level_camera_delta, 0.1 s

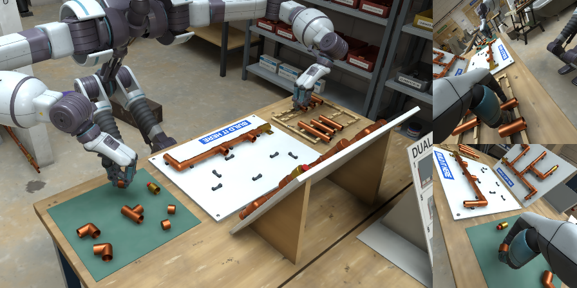R -243 767 894, -4 100 1, 97 4 -26, 0, tips 22 42 153, 25 69 155, 9 55 78. L 370 776 1408, 0 100 0, 72 0 70, 15, tips 21 -33 153, 23 -82 154, 9 -54 93. Base. Camera 1607, 2 57 82, 100 -4 0

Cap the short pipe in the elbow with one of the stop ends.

R500502501500500500500t501516495i502484493m500500500 L500500500500500500496t500495500i500501501m500500501 B500500500
